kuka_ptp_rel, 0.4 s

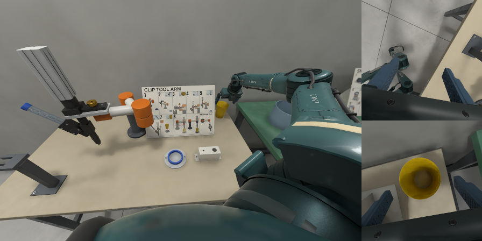R joints 100 71 -125 56 -80 48 16, 504 -674 137, 36 -22 -91, -52 -86 0, 110. L joints 139 82 -123 118 103 -101 106, 350 380 295, 0 -1 -100, 94 -33 1, 78. Torso joints 350. Base. Head -34 41. Camera 99 -47 567, 63 -42 -65, -56 -83 0

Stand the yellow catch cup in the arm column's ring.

R: PTP_REL {A1 -11.18, A2 -7.38, A3 3.40, A4 -12.94, A5 10.34, A6 -3.69, A7 -7.87}
L: PTP_REL {A1 0.03, A2 0.06, A3 0.02, A4 0.05, A5 -0.01, A6 -0.04, A7 0.01}
